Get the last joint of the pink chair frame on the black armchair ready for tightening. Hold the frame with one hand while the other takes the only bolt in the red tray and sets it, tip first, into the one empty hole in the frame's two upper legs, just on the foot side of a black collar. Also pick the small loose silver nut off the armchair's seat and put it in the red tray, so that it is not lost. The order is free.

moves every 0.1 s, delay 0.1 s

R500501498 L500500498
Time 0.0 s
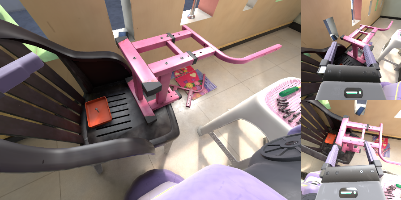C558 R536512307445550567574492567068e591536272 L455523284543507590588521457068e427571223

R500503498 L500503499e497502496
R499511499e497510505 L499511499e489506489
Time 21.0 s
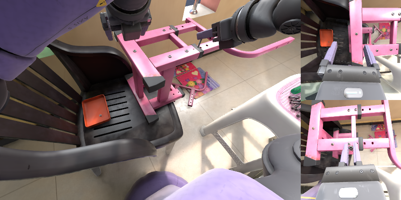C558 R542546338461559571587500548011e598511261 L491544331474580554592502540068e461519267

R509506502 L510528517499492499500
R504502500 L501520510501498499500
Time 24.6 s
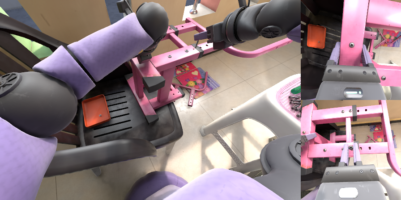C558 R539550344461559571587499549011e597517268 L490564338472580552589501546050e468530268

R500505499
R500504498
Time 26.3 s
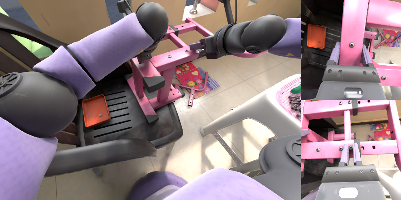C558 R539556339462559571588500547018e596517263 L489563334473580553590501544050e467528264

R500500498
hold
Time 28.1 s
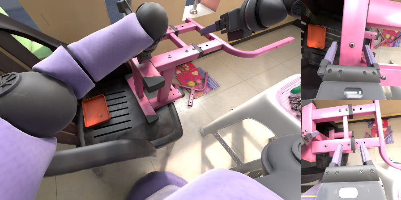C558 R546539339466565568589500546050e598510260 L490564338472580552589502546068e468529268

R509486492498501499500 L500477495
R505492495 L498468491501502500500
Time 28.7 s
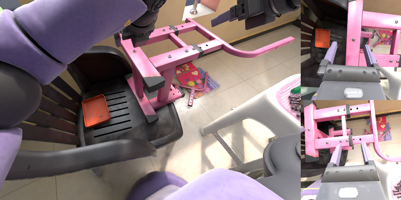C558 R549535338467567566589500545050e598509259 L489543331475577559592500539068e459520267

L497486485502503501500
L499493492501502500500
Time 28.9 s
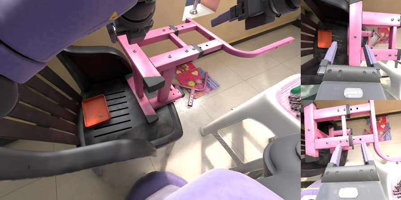C558 R549534332468567567590500543050e597508253 L487539323477576561594500535068e455517262

L500497495
hold
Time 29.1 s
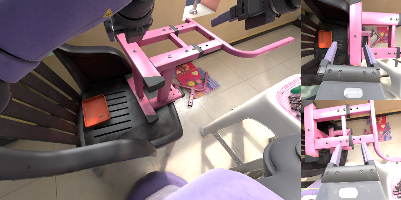C558 R549534332468567567590500543050e597508253 L488538322478576561594500534068e454517262

hold
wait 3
L499501496
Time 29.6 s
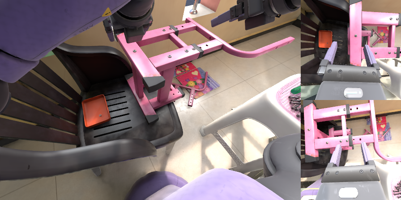C558 R549535338467567566589500545050e598509259 L488539327477576561593500536068e456518266

hold
hold
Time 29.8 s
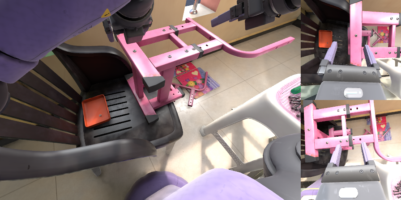C558 R549535338467567566589500545050e598509259 L488539326477576561593500536068e455518266

hold
hold
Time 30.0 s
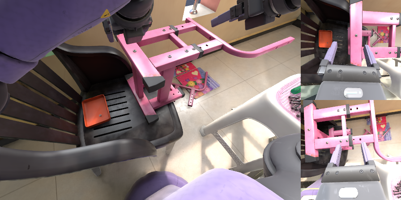C558 R549535338467567566589500545050e598509259 L488539326477576561593500536068e455518266

hold
hold
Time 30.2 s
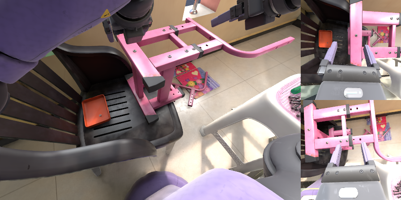C558 R549535338467567566589500545050e598509259 L488539326477576561593500536068e455518266

hold
hold
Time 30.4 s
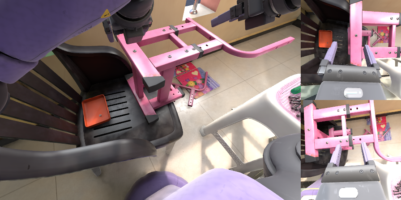C558 R549535338467567566589500545050e598509259 L488539326477576561593500536068e455518266

hold
hold
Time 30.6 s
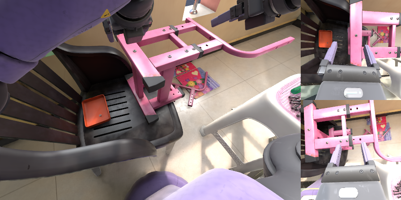C558 R549535338467567566589500545050e598509259 L488539326477576561593500536068e455518266

done
